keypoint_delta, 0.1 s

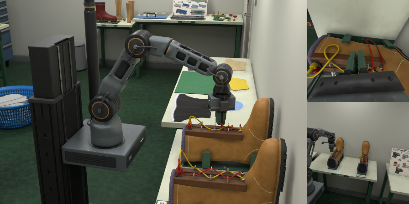R 261 636 1437, 1 100 -1, 99 0 13, 6. Base. Camera 799, 0 36 93, 100 0 0

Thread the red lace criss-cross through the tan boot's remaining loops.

R500501500492500499507500501 B500500500
